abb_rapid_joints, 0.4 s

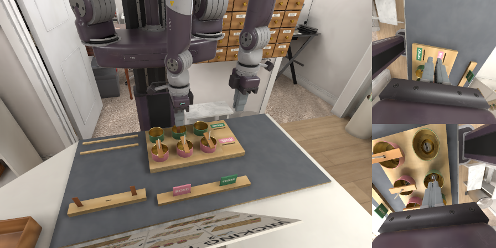R joints -48 45 21 115 1 -1 -42, 261 36 91, 0 0 -100, -100 1 0, 0. L joints 12 19 38 122 10 2 -112, 299 240 155, -1 -1 -100, 100 -1 -1, 10. Torso joints 896. Base. Camera 796 -77 513, -76 20 -62, 24 97 1
T_ROB_R: MoveAbsJ [-48.3,44.7,20.9,115.5,1.1,-1.1,-42.0], vmax, fine, tool0;
T_ROB_R: g_MoveTo 0.3;
T_ROB_L: MoveAbsJ [12.2,18.7,37.8,122.1,9.6,1.8,-112.2], vmax, fine, tool0;
T_ROB_L: g_MoveTo 9.6;
Set_torso [895.8];
Set_base [0.0,0.0,0.0];

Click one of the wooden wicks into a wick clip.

T_ROB_R: MoveAbsJ [-48.4,46.1,21.4,114.4,0.1,-1.9,-40.9], vmax, fine, tool0;
T_ROB_R: g_MoveTo 0.0;
T_ROB_L: g_MoveTo 9.8;
Set_base [0.1,0.1,0.0];
